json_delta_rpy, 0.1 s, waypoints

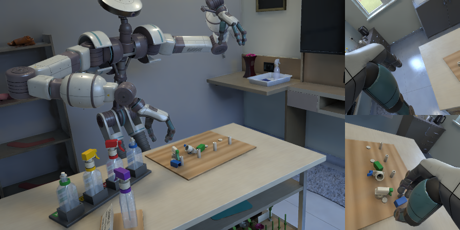R 625 -257 139, -7 8 -99, 74 67 0, 36, tips 21 29 153, 34 86 155, 9 86 155. L 544 365 468, 0 0 -100, -100 0 0, 119, tips 21 14 152, 30 -130 154, 6 -130 154. Base. Camera 1637 -1059 656, -72 63 -31, 68 73 -9

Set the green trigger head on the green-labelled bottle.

{"right": {"position": {"x": 2.5, "y": 54.0, "z": -35.4}, "rotation": {"roll": -3.2, "pitch": -3.0, "yaw": 19.5}, "thumb": {"thumb_x": 0.1, "thumb_y": -0.4, "thumb_z": -0.1}, "index": {"index_x": 0.0, "index_y": -0.1, "index_z": 0.0}, "middle": {"middle_x": 0.0, "middle_y": -0.1, "middle_z": 0.0}}, "left": {"position": {"x": 0.5, "y": 0.0, "z": -0.4}, "rotation": {"roll": -0.1, "pitch": -0.1, "yaw": 0.0}}, "base": {"forward": 0.2, "left": 0.2, "turn_left": 0.0}}
